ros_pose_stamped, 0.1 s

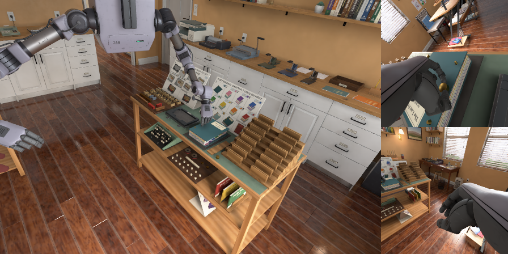R 419 -479 307, -19 49 -85, 81 57 15, 14, tips 15 32 125, 22 62 125, 5 61 126, -11 40 66, -27 37 60. L 265 403 51, 1 1 -100, -90 44 0, 7, tips 15 -31 108, 22 -61 108, 5 -45 63, -12 -43 56, -28 -40 51. Base. Camera 1247 -357 867, -68 46 -56, 51 86 8
right_pose: {position: {x: 0.4194, y: -0.4790, z: 0.3071}, orientation: {x: -0.427, y: -0.862, z: -0.186, w: 0.202}}
right_gripper: {position: 0.0140}
right_thumb: {thumb_x: 0.0149, thumb_y: 0.0323, thumb_z: 0.1246}
right_index: {index_x: 0.0218, index_y: 0.0618, index_z: 0.1254}
right_middle: {middle_x: 0.0050, middle_y: 0.0610, middle_z: 0.1256}
right_ring: {ring_x: -0.0113, ring_y: 0.0403, ring_z: 0.0655}
right_little: {little_x: -0.0270, little_y: 0.0374, little_z: 0.0599}
left_pose: {position: {x: 0.2646, y: 0.4031, z: 0.0505}, orientation: {x: -0.528, y: 0.849, z: 0.005, w: 0.006}}
left_gripper: {position: 0.0070}
left_thumb: {thumb_x: 0.0154, thumb_y: -0.0311, thumb_z: 0.1076}
left_index: {index_x: 0.0222, index_y: -0.0615, index_z: 0.1083}
left_middle: {middle_x: 0.0050, middle_y: -0.0448, middle_z: 0.0630}
left_ring: {ring_x: -0.0118, ring_y: -0.0431, ring_z: 0.0559}
left_little: {little_x: -0.0278, little_y: -0.0402, little_z: 0.0510}
base: {forward: 0.0000, left: 0.0000, turn_left: 0.000}

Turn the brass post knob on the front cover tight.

right_pose: {position: {x: 0.4195, y: -0.4789, z: 0.3070}, orientation: {x: -0.427, y: -0.862, z: -0.186, w: 0.201}}
right_gripper: {position: 0.0139}
right_thumb: {thumb_x: 0.0149, thumb_y: 0.0321, thumb_z: 0.1247}
right_index: {index_x: 0.0217, index_y: 0.0622, index_z: 0.1257}
right_ring: {ring_x: -0.0115, ring_y: 0.0403, ring_z: 0.0656}
right_little: {little_x: -0.0270, little_y: 0.0374, little_z: 0.0600}
left_pose: {position: {x: 0.2667, y: 0.4037, z: 0.0505}, orientation: {x: -0.328, y: 0.945, z: 0.002, w: 0.003}}
left_gripper: {position: 0.0000}
left_thumb: {thumb_x: 0.0183, thumb_y: -0.0509, thumb_z: 0.0977}
left_index: {index_x: 0.0212, index_y: -0.0448, index_z: 0.0978}
left_middle: {middle_x: 0.0050, middle_y: -0.0443, middle_z: 0.0634}
left_ring: {ring_x: -0.0117, ring_y: -0.0429, ring_z: 0.0559}
left_little: {little_x: -0.0275, little_y: -0.0402, little_z: 0.0511}
base: {forward: 0.0002, left: 0.0001, turn_left: 0.000}
